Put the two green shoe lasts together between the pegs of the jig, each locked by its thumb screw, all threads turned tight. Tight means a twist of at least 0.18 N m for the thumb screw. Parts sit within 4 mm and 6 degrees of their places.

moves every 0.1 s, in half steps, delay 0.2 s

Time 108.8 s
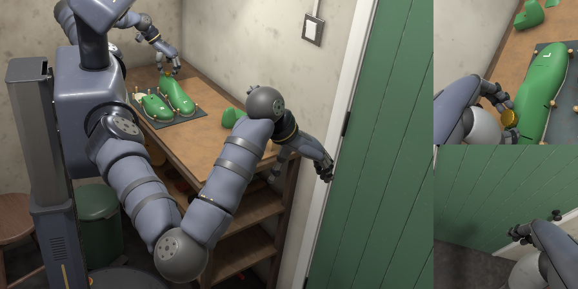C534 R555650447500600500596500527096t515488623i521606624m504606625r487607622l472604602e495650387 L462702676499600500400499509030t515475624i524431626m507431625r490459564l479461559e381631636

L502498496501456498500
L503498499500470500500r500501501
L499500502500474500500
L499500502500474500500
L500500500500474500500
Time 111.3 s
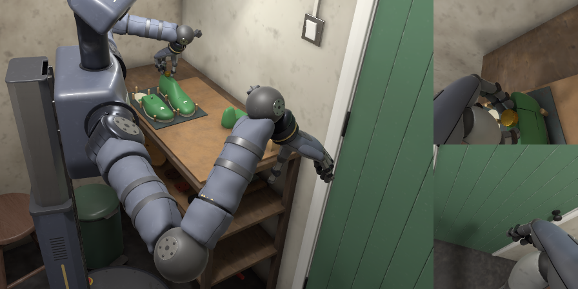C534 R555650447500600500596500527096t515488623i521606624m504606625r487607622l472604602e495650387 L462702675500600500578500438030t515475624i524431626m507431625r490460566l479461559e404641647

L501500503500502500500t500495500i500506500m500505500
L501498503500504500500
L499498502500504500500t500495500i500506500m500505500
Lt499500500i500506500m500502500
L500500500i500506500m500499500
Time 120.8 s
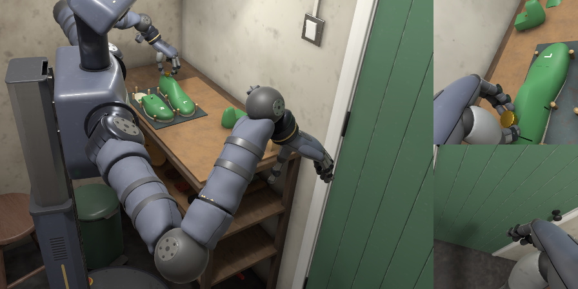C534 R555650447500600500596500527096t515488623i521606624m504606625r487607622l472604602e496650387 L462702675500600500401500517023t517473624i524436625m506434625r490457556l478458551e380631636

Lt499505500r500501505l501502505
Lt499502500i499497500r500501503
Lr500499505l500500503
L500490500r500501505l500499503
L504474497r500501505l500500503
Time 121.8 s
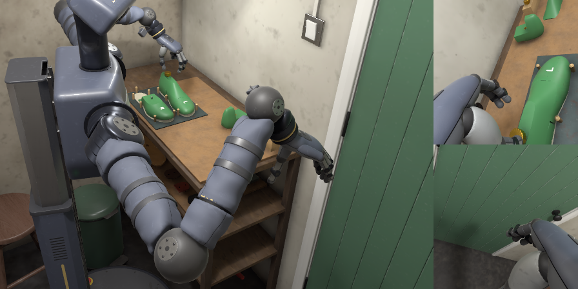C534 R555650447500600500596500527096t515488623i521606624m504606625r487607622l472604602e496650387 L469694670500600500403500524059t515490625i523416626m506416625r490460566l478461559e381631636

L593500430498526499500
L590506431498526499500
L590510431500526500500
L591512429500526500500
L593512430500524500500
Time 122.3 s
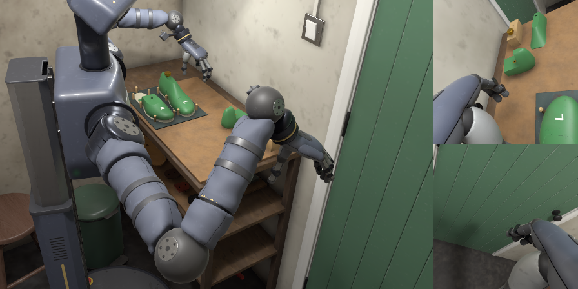C534 R555650447500600500596500527096t515488623i521606624m504606625r487607622l472604602e496650387 L494694651500600500412500547078t515500624i523407626m506407625r490460566l478461559e396638644

L592514432500524500500
L590516431500526500500
L586516435501524498500e595532498
L578516442501520498500e589524492
L561512454498518499500e572522489
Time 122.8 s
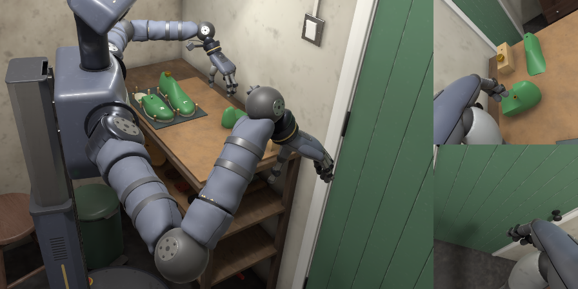C534 R555650447500600500596500527096t515488623i521606624m504606625r487607622l472604602e496650387 L519698632499600500426499567078t515500624i523407626m506407625r490460566l478461559e422650648

L544510466498514499500e552514490
L526506479501508498500e530508493
Le508504497
hold
hold
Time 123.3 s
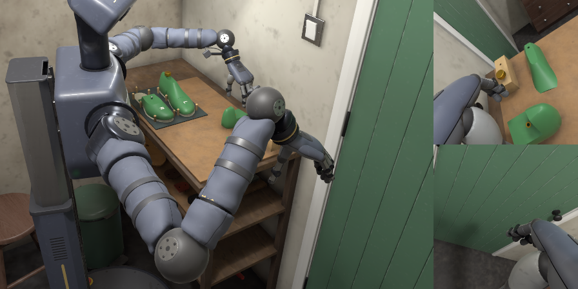C534 R555650447500600500596500527096t515488623i521606624m504606625r487607622l472604602e495650387 L532700622500600500435500576078t515500624i523407626m506407625r490460566l478461559e440655646

L500500500
L502510501
L502526501
L499544502
L499562502
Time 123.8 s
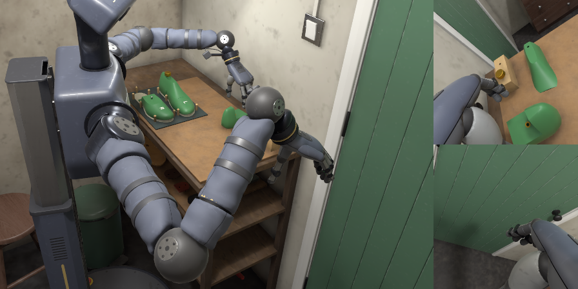C534 R555650447500600500596500527096t515488623i521606624m504606625r487607622l472604602e495650387 L532702623500600500435500576078t515500624i523407626m506407625r490460566l478461559e441655646

L500568500t500492500i500507500m500509500
L500562500t500488500i500511500m500511500
L500546500m500506500
L500528500500498500500t500493500i500502500m500503500r500500499
L500512500t500499500i500502500m500502500r499500500
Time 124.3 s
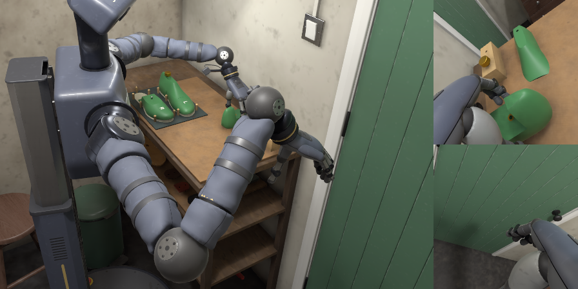C534 R555650447500600500596500527096t515488623i521606624m504606625r487607622l472604602e495650387 L532718623500600500435500576062t515492625i523415626m506415625r490460566l478461559e441661645

L500504500500500500500t500494500i500504500m500504500r500500499
Lt501484498i500509499m500509499r500500497l501500498
Lt501475496i499512499m500512498
Lt502470494i499514498m500514497r500500497l501499497
Lt502469493i499515498m499515496r500500497
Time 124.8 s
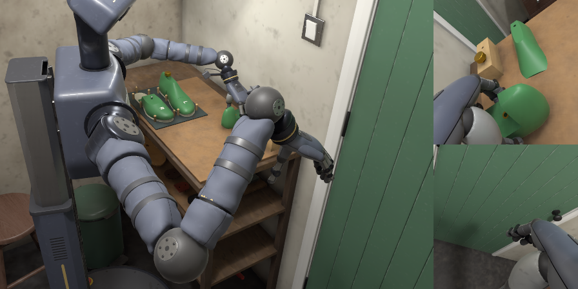C534 R555650447500600500596500527096t515488623i521606624m504606625r487607622l472604602e495650387 L532721623500600500435500576055t515488625i524418625m506417625r490460564l479461558e441662644

Lt502467492i499518497m499518496l501500498
Lr500500497l500500498
Lt502467492l500500498
hold
Lr500499497l500499498
L498496499
L498486499
L492472503500504500500r500499499l500499498
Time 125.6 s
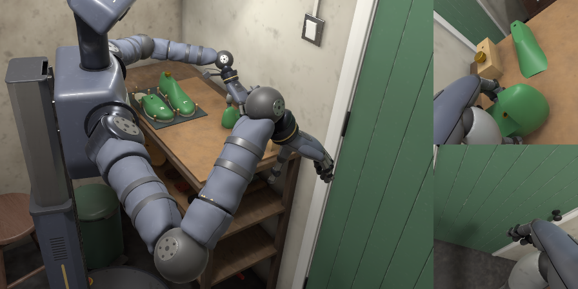C534 R555650447500600500596500527096t515488623i521606624m504606625r487607622l472604602e495650387 L532721623500600500435500576053t515487624i524419625m506418625r490460559l479460554e441662644

L479458507500512500500
L456452516500522500500
L433450527500536500500r499499499e463470513
L413456535500546500500e458466513
L401464538499552502500
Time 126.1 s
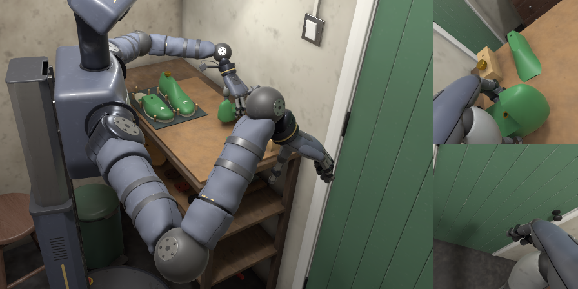C534 R555650447500600500596500527096t515488623i521606624m504606625r487607622l472604602e495650387 L527713625500600500442500581053t515487625i524419625m506418625r490458557l478458551e438659646

L396472540499554502500
L393478541499556502500
L393482541499556502500
L393486541499556502500
L392490543499556502500
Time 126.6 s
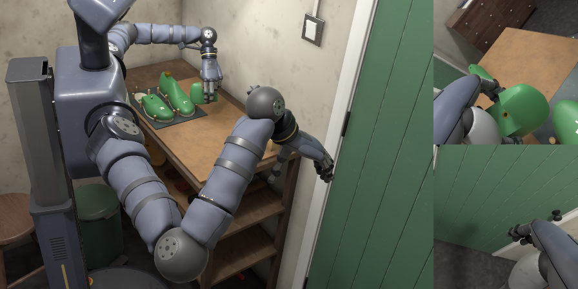C534 R555650447500600500596500527096t515488623i521606624m504606625r487607622l472604602e495650387 L500704635500600501487499599053t515487625i524419625m506418625r490458556l478458551e424652648

L392492543499558502500
L392496543499558502500
L392500543501556503500
L393506541501556503500
L393510541501556503500
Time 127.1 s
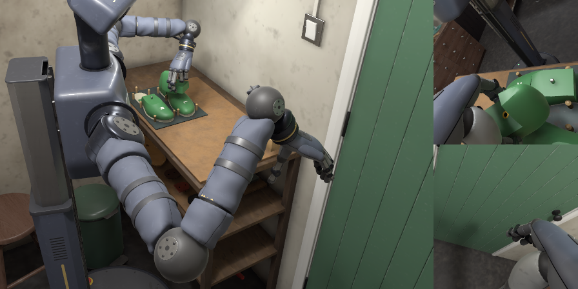C534 R555650447500600500596500527096t515488623i521606624m504606625r487607622l472604602e495650387 L471701647501600500540500592053t515487625i524419625m506418625r490458556l478458551e410645648

L401516538501552503500
L415524532502544501500
L439530524500532500500
L464530514499520502500
L484524505
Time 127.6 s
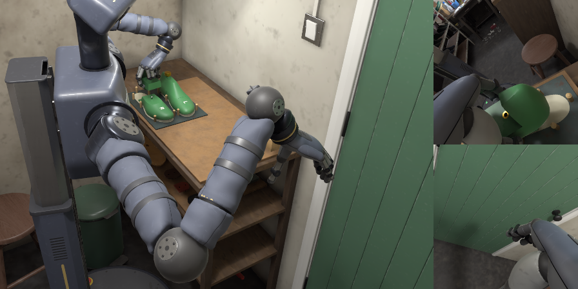C534 R555650447500600500596500527096t515488623i521606624m504606625r487607622l472604602e495650387 L444705657501600500578499562053t515487625i524419625m506418625r490458556l478458551e396636644

L495510502502502501500
hold
hold
Lt503466492r500499500
L500504500502498501500
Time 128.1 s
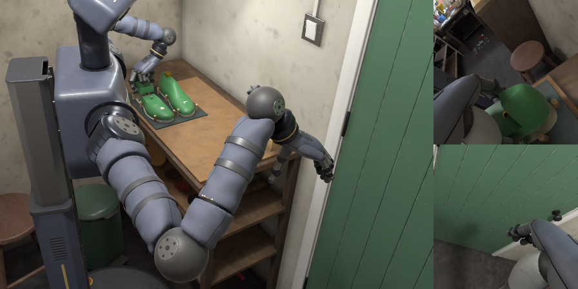C534 R555650447500600500596500527096t515488623i521606624m504606625r487607622l472604602e495650387 L439710659500600500584500554053t515487625i524419625m506418625r490458556l478458551e395635643

L502516501505494503500
L502524501505494503500
L500526500
L499524497
L501520498
